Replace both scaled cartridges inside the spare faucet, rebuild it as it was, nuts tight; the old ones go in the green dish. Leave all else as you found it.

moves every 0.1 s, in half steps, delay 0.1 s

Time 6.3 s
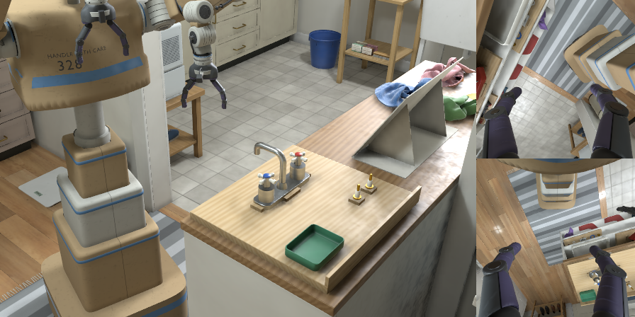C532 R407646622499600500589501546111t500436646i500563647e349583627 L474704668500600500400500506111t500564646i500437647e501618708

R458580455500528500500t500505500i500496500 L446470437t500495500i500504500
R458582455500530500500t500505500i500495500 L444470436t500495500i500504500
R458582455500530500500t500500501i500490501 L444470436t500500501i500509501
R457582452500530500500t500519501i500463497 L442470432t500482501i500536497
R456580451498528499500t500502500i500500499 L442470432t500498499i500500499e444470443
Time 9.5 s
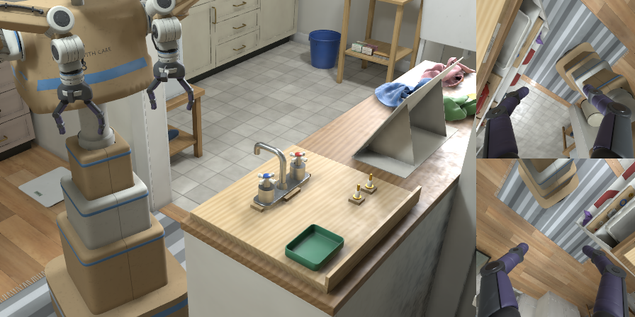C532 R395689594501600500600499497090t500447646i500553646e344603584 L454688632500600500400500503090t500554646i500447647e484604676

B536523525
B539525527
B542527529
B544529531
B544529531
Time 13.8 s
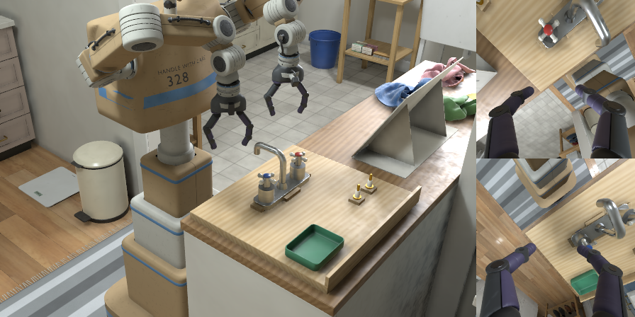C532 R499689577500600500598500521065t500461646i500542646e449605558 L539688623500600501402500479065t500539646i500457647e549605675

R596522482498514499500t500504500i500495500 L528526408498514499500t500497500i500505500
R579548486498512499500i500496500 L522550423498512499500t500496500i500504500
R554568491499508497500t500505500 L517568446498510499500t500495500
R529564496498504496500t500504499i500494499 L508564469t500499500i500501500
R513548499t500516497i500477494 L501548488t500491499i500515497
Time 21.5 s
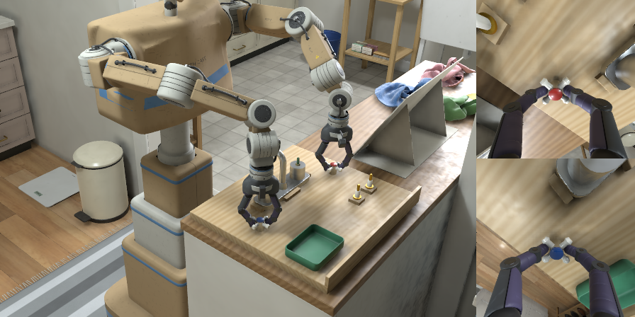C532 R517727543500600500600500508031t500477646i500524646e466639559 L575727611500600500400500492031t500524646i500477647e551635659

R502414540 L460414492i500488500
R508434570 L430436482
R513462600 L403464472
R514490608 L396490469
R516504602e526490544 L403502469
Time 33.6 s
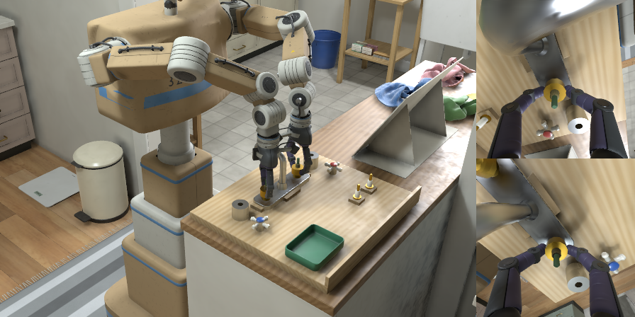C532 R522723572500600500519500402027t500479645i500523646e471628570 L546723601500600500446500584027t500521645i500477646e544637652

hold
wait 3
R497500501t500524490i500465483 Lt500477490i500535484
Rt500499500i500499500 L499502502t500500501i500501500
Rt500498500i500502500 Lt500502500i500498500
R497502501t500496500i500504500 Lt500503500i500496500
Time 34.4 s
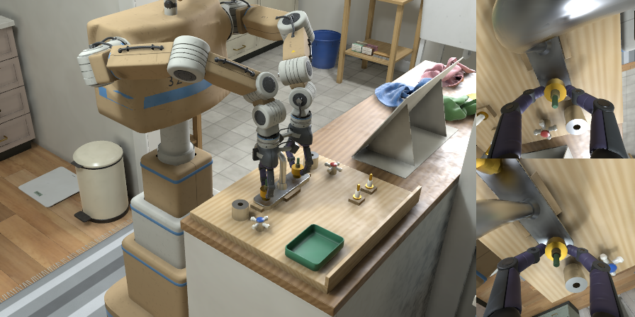C532 R522723572500600500520500402031t500477646i500524646e472628571 L547723601500600500444500583030t500523646i500476646e544637652

Rt500495500i500506500 Lt500505499i500495500
R496502502500508500500t500494500 L498502503500508500500t500506500i500495500
R496502502500548500500i500503500 L498502503500548500500
R496502502500592500500 L498500503500592500500e491472499
R497502501500616500500 L496500502498616499500
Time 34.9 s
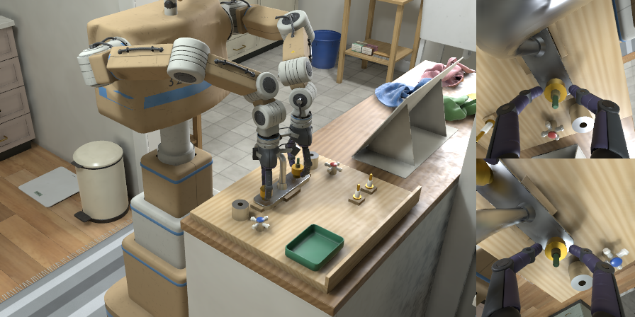C532 R522723572500600500498500400044t500470646i500530647e471629570 L547724601500600500464500593043t500530646i500470646e544637652

R496502502500622500500 L497500505499622497500
R496500502500622500500 L498500503501620498500
R496500502499618502500 L498502503500618500500e492492494
R497502501499618502500 L499502502500620500500
R498502503499622502500e505512503 L498502503500622500500e497498498
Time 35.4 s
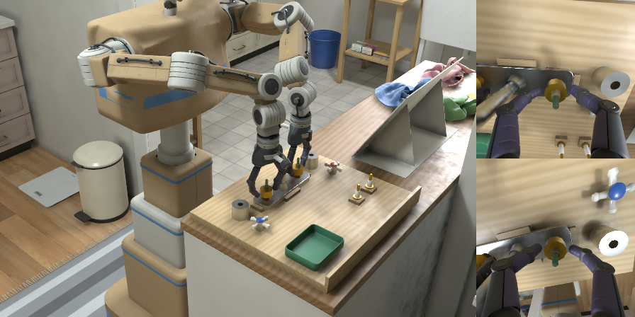C532 R522723572500600500410500456044t500469646i500530647e471635567 L546723601500600500566501575044t500531646i500470646e542631652

R496502502498620499500e502502504 L498500503501620498500e497504498
R496500502498618499500e502496504 L498500503500618500500e498504499
R496502502500618500500e503498507 L498502503500618500500e497500498
R498502503500622500500e503500507 L499502502498620499500e497498498
R499502502500622500500e503500507 L499502502499622497500e497498498
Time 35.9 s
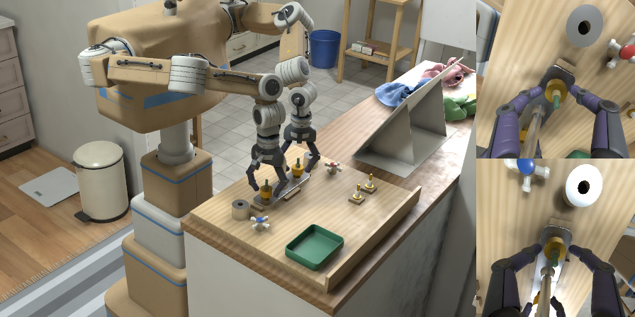C532 R522724572500600500419500559044t500469646i500530647e471636567 L547724601499600500597501477044t500531646i500470646e542631652

R497500501500622500500e503498507 L498500503499622497500e497498498
R496502502500618500500e503496507 L496500502500618500500e497498498
R496502502500618500500e504498505 L498502503500620500500e495500497
R496500502500618500500e504498505 L498502503501620498500e494496498
R496500502500620500500e502498504 L498502503499618497500e497500498
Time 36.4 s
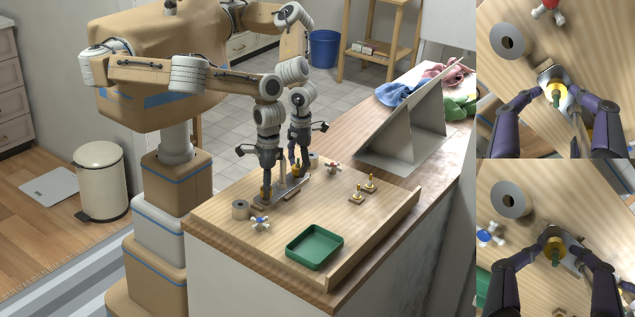C532 R522723572500600500515500599044t500469646i500530647e471636567 L547723601500600500523500403044t500531646i500470646e542631652

R496502502500622500500e502500504 L499500502498622499500e498500499
R497502501500622500500e504500505 L499500502500622500500e498502499
R497502501500620500500e503496507 L498502503500620500500
R496500502500622500500e501496506 L498502503500622500500e497498498
R496500502500618500500e502498504 L498500503498618499500e500500500
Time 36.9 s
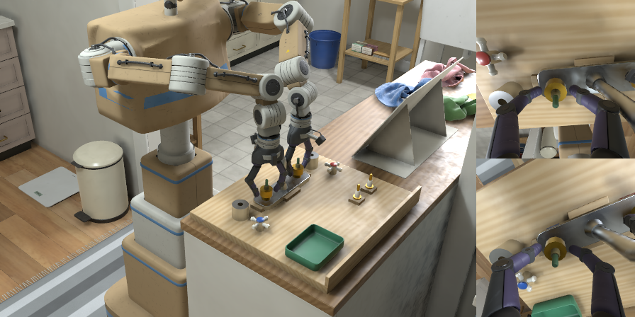C532 R522723572500600500595500532044t500469646i500530647e471637567 L547724601500600500424500434044t500531646i500470646e542630652

R496502502500614500500e502500504 L499500502498614499500
R496502502500574500500 L499502502501574498500
hold
L496500502500504500500
R497500501498500499500
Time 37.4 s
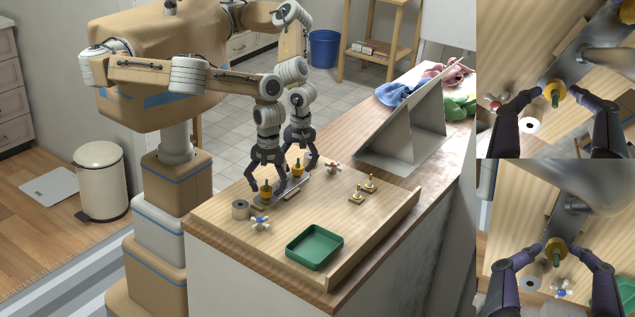C532 R522723572500600500595500468044t500469646i500530647e471637567 L547723601500600500400500494044t500531646i500470646e541629652

hold
R499502502500500500500
hold
R496502502
hold
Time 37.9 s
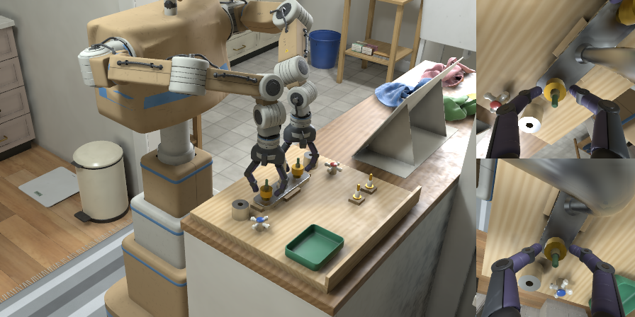C532 R522724572500600500595500468044t500469646i500530647e472637567 L547723601500600500400500493044t500531646i500470646e541629652

hold
R496500502t500504500i500495500 L499502502t500496500i500504500
R496498502 L500500500
Rt500504500i500495500 Lt500496500i500504500
Rt500504500i500495500 Lt500496500i500504500
Rt500504500i500495500 Lt500496500i500504500
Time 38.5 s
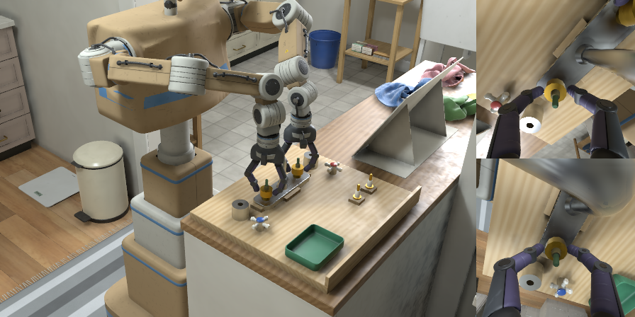C532 R522723572500600500595500468036t500473646i500526647e471637567 L547723600500600500400500493037t500527646i500473646e541629652

Rt500504500i500501500 Lt500496500i500504500
Rt500499500i500498499 Lt500500501i500501500
R496502502500496500500t500509497i500483494 L498502503500498500500t500490497i500515495
R496502502500480500500t500519493i500469487 L498502503500482500500t500480492i500529488
R496500502500460500500t500526489i500461481 L498502503500458500500t500474488i500537481
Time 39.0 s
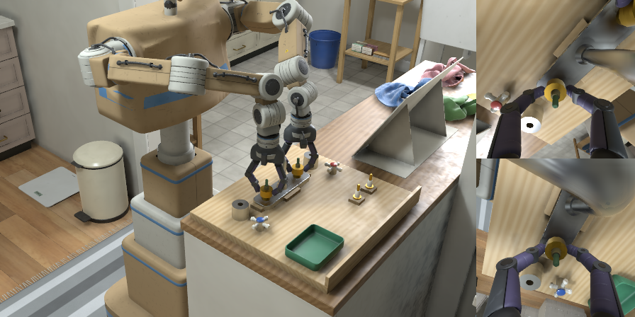C532 R522723572500600500596500471030t500477645i500523646e471637567 L547723601500600500400500492030t500523646i500477646e541629652

R496500502500426500500 L498500503500426500500i500536482
R496500502500398500500 L499500502500400500500t500474489i500537482
R496500502500384500500 L498500503500384500500
R496500502500384500500e502470516 L498500503500382500500
R496500502500384500500 L498500503500384500500
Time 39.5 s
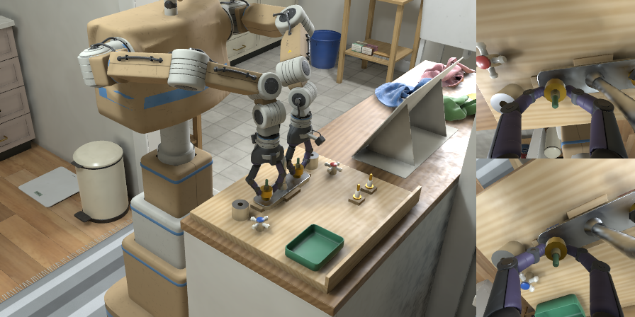C532 R522723572500600500588500547028t500478645i500522646e471633568 L547723600500600500436500423028t500522645i500477646e543633652

R496500502500384500500e502488508 L498500503500384500500
R496500502500384500500e502500501 L498500503500384500500e497504498
R496500502500386500500e502502501 L496500502500386500500e495496497
R496500502500384500500e502498504 L496500502500386500500e495496497
R496500502500382500500e502498504 L496500502500382500500e495498497
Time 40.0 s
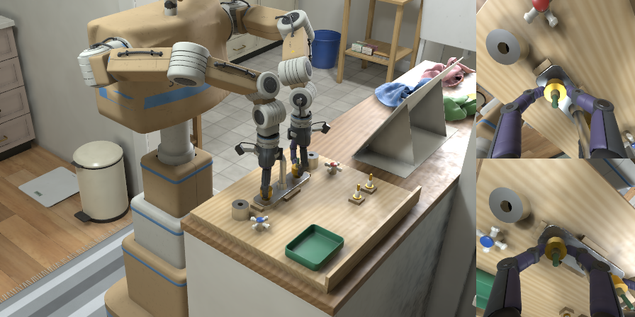C532 R522723572500600500503500600028t500478645i500522646e471630569 L547723600500600500534500406028t500522645i500477646e544637652

R496500502500382500500e502500504 L496500502500382500500e495498497
R496500502500386500500e502500504 L496500502500384500500e497498498
R496500502500384500500e502500504 L496500502500384500500e497496498
R496500502500384500500e502500504 L496500502500386500500
R496500502500384500500e502500504 L496500502500384500500e495500497
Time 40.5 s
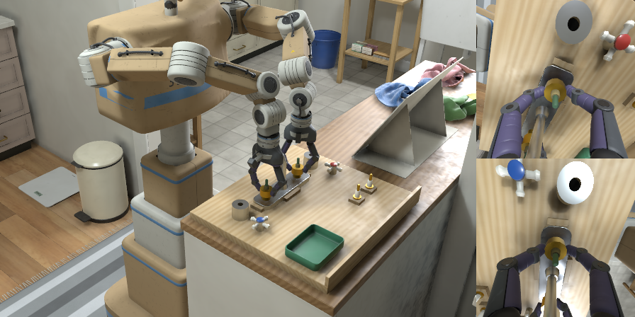C532 R522723572500600500414500551028t500478645i500522646e471630569 L547723601500600500599500484028t500522645i500477646e544637652

R496500502500384500500 L497500501499384502500e497494498
R496500502500382500500e501496506 L497500501499382502500e498494496
R496500502500384500500e502502501 L497500501500384500500e495498497
R496500502500384500500e502502501 L497500501500384500500e497500498
R496500502500382500500e501500503 L497500501500382500500e498496496
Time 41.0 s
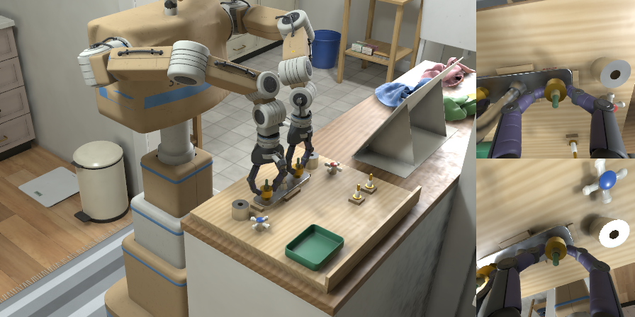C532 R522723572500600500413500451028t500478645i500522646e471630569 L547723601500600500562500578028t500522645i500478646e544637652

R496500502500384500500e501498503 L497500501500384500500e498496496
R496500502500382500500e502498504 L497500501500382500500e495498497
R496500502500384500500e501496506 L497500501500382500500e496498495
R496500502500392500500 L499500502498392499500
R496500502500432500500 L499500502498432499500
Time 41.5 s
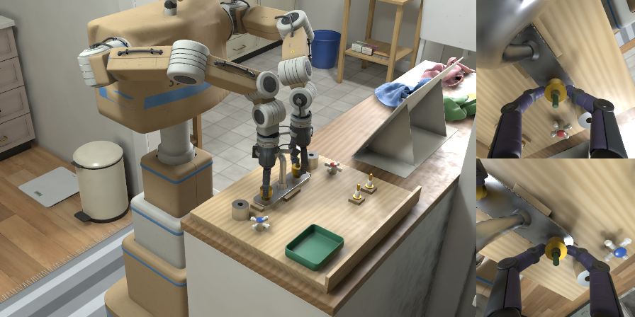C532 R522723572500600500499500400028t500478645i500522646e471629569 L547723601500600500463500593028t500522645i500478646e543637652

R496500502500472500500
L499500502500496500500
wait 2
Rt500519492i500470487 Lt500480492i500528488
R496502502t500507498i500489497 L499502502t500493498i500510497
Rt500499500i500501500 Lt500501500i500499500
Rt500497500i500503500 Lt500503500i500497500
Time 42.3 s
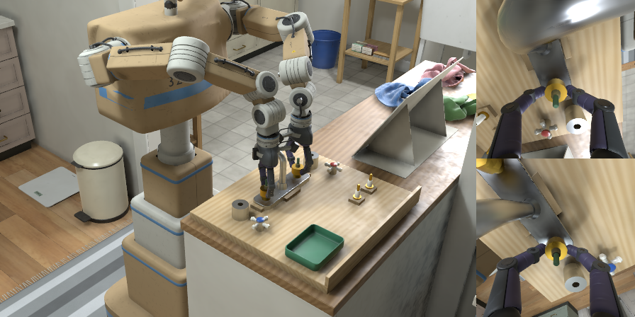C532 R522723572500600500521500402030t500478645i500524646e471628570 L547723600500600500445500583030t500524646i500478646e544638652

Rt500495500i500504500 Lt500504500i500495500
R497502501500510500500t500493501i500505500 L498502503500508500500t500505500i500494500
R497502501500550500500t500495501 L498502503500548500500t500504500e494480498
R497502501500592500500i500502500 L498502503500592500500
R497502501500616500500 L497502505500616500500
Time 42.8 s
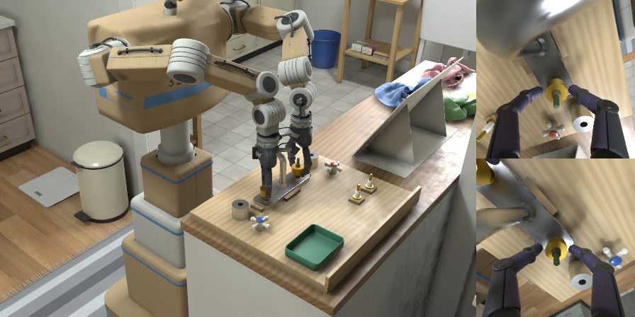C532 R522723572500600500498500400043t500470646i500530647e471629569 L547723600500600500465500594043t500530646i500471646e543637652

R497502501500622500500 L498502503500622500500
R497502501500620500500 L498500503498620499500
R496502502500620500500 L498500503498620499500
R496500502499622502500 L498500503500622500500e492490497
R496500502499620502500e506506506 L499500502501620498500e495500497
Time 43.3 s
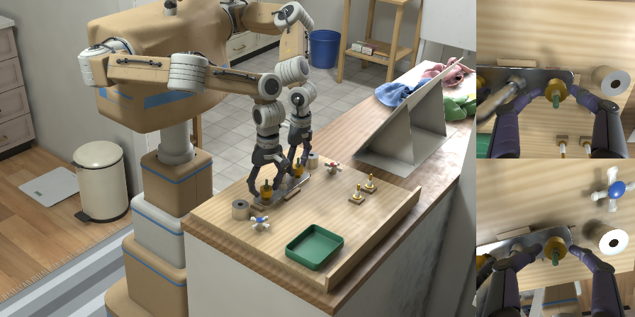C532 R522723572500600500410500457044t500470646i500530647e471635567 L547723601500600499567500574044t500531646i500470646e542631652

R498502503498618499500e503496507 L498502503501618498500e498500499
R499502502498618499500e503494507 L498502503500620500500e497500498
R496502502500620500500e503498507 L498502503500620500500e497500498
R496500502500622500500e503496507 L499500502500622500500e497498498
R496500502500622500500e502498504 L499500502499622497500e497500498
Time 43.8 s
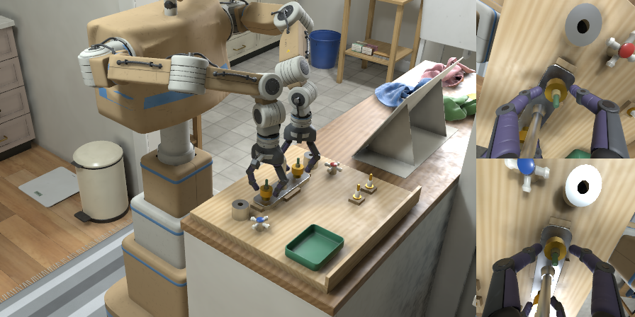C532 R522723572500600500420500560044t500470646i500530647e471636567 L547723601499600500597500475044t500531646i500470646e542631652

R497502501500620500500e504498505 L498502503499622497500e497502498
R497502501500622500500e502498504 L498502503500622500500
R496500502500618500500e502500504 L498502503500618500500e495498497
R496502502500622500500e502500504 L498502503498622499500e497498498
R496502502500620500500e504498505 L498502503498620499500e498502499
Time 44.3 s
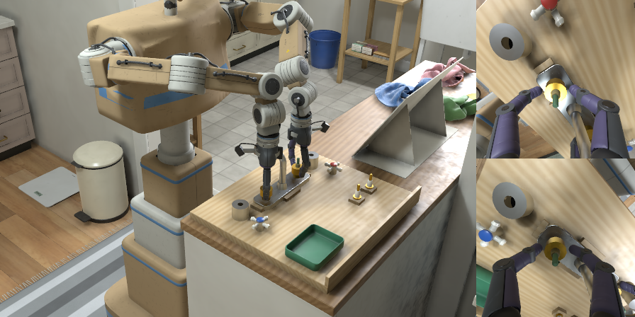C532 R522723572500600500516500599044t500470646i500530647e471636567 L547723601500600500521500402044t500531646i500470646e541630652

R498502503500620500500e503496507 L499500502499620497500e498500499
R496502502500620500500e502498504 L499500502501620498500e495502497
R497500501500622500500e502500504 L496502502500622500500e495500497
R497500501500622500500e502498504 L496502502500622500500e497500498
R496502502498622499500e502500504 L499500502500622500500
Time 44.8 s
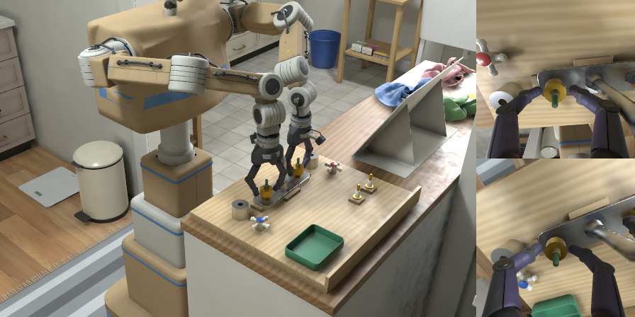C532 R522723572500600500595500531044t500470646i500530647e471636567 L546723600500600500423500436044t500531646i500470646e542631652

R496502502498612499500e502500504 L498500503500612500500
R496502502500574500500 L498502503498574499500
L498502503498528499500
R497500501500504500500
R497500501
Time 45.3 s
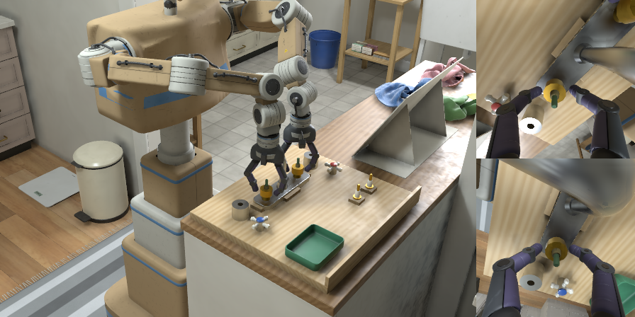C532 R522723572500600500595500467044t500470646i500530647e471637567 L546723601500600500400500497044t500531646i500470646e540628652

hold
hold
Rt500505500i500495500 L501500503t500495500i500504500
R497500501 L501498503
Rt500505500i500495500 Lt500495500
Rt500505500i500495500 Lt500495500i500504501
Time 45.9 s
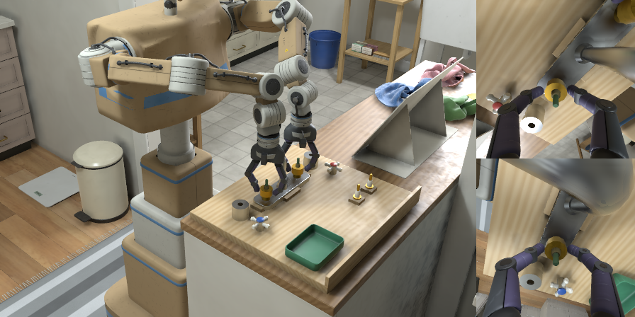C532 R522723572500600500595500468035t500474646i500526647e471637567 L547723601500600499400500496037t500526646i500473646e541628652

Rt500505500i500495500 Lt500495500i500504501
Rt500502500i500499500 Lt500501500i500504500
Rt500511496i500484495 Lt500499499i500502499
R499502502500498500500t500521491i500470487 L499502502502496501500t500488496i500516494
R499502502500482500500t500527487i500462480 L498502503502480501500t500477492i500529488
R497500501501458498500i500463481 L498502503500458500500t500472488i500537482
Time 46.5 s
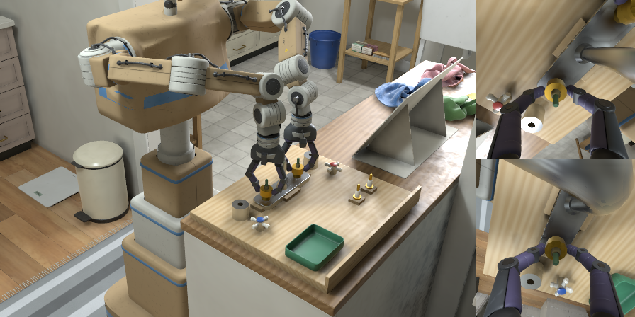C532 R522723572499600500595500468029t500477646i500523646e471637567 L547723601500600500400500495031t500524646i500477646e540628652

R499500502499424497500t500527488i500462481 L499500502498426499500i500537482
R499500502498400499500e501472510 L501500503500400500500
R498500503500388500500 L501500503500388500500
R498500503500382500500 L501500503500382500500
R498500503500384500500 L499500502500384500500
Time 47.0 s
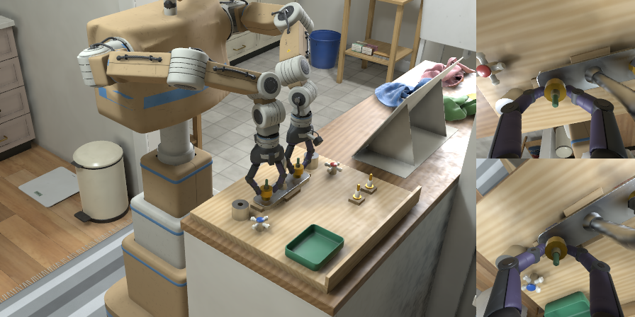C532 R522723572500600500593500537028t500478646i500523646e471632568 L547723600500600500427500431028t500522646i500477646e542632652

R496500502500384500500e503492509 L498500503500384500500
R496500502499384502500 L498500503500384500500
R496500502500384500500e501498506 L498500503500384500500e496502495
R496500502500384500500e501500503 L498500503500382500500e496494495
R496500502500386500500e502500501 L498500503500384500500e492494497
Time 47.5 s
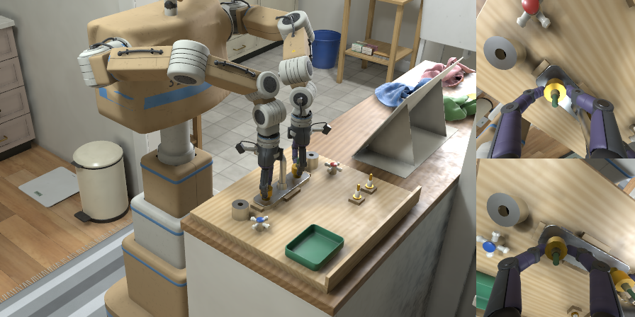C532 R522723572500600500513500599028t500478646i500523646e471630569 L547723600500600500524500403028t500522645i500477646e544637652

R496500502498382499500e502500504 L498500503500382500500e493498496
R496500502498382499500e502500504 L498500503500384500500e493498496
R496500502500382500500e502500504 L498500503500384500500e495498497
R494500501500384500500e502500504 L498500503500384500500e498498496
R496500499500384500500e502498504 L498500503500382500500e495498497
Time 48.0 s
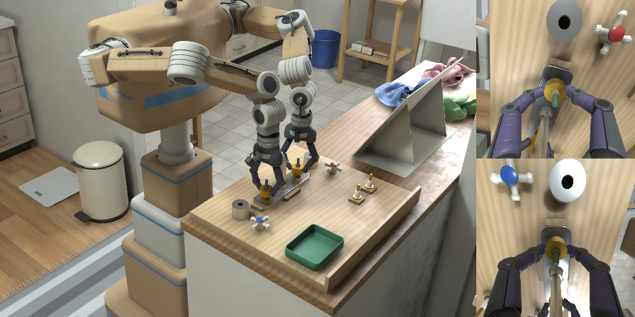C532 R522723572500600500420500560028t500478646i500523646e471630569 L547723601500600500596500473028t500522645i500477646e544636652

R496500499500384500500e502498504 L498500503500382500500e495500497
R496500499498384499500e502498504 L497500501500384500500e495496497
R496500499498382499500e502500504 L497500501500382500500
R496500499500382500500e502498504 L497500501500382500500e495498497
R496500499500382500500e502498504 L499500502499382502500e496494499
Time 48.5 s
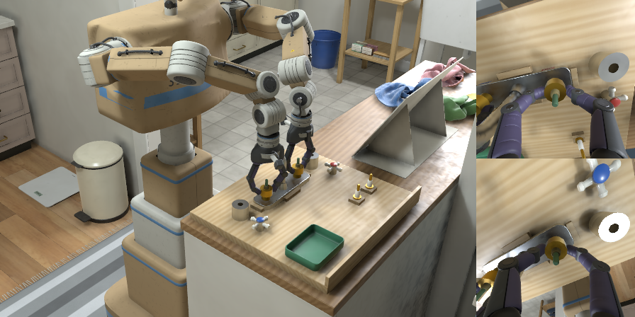C532 R522723572500600500408500461028t500478646i500522646e471630569 L547723601500600500571500571028t500522645i500477646e543637652

R496500499500384500500e502498504 L499500502500382500500e496490499
R496500499498382499500e500500500 L499500502500382500500
R498500499500384500500 L499500502500384500500e495498497
R498500499500392500500 L499500502500392500500
R498500499500430500500 L499500502498430499500e498498499
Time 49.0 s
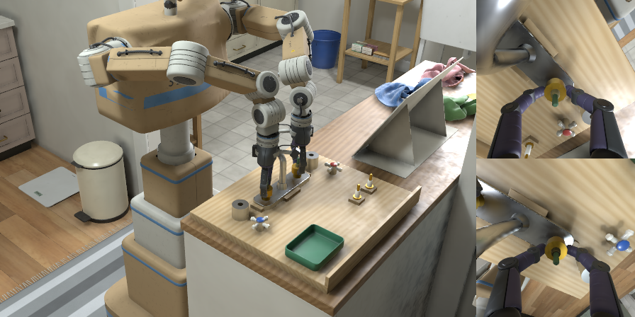C532 R522723572500600500489500401028t500478646i500523646e471629569 L547723601499600500473499596028t500522645i500477646e543637652

R498500499500474500500 L499500502498472499500
hold
hold
Rt500521492i500470487 L499502502500502500500t500480492i500529488
R497502501t500507498i500489497 Lt500493498i500510497
Rt500499500i500501500 Lt500501500i500499500
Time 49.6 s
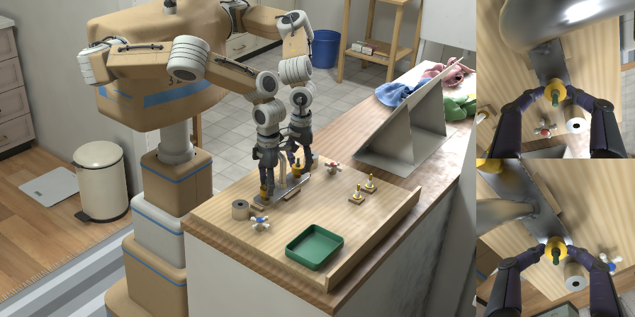C532 R522723572500600500520500402029t500477646i500523646e471627570 L547722601500600500444500583029t500523646i500477646e544637652

Rt500497500i500503500 Lt500503500i500497500
Rt500496500i500505500 Lt500504500i500495500
R497502501498508499500t500494500i500506500 L498504503500508500500t500505500i500494500
R499502502498546499500t500495500 L498502503500542500500t500505500
R498500503500590500500t500497500 L498502503500580500500t500503500
R496502502500614500500i500501500 L496500502500602500500t500501500e489474498
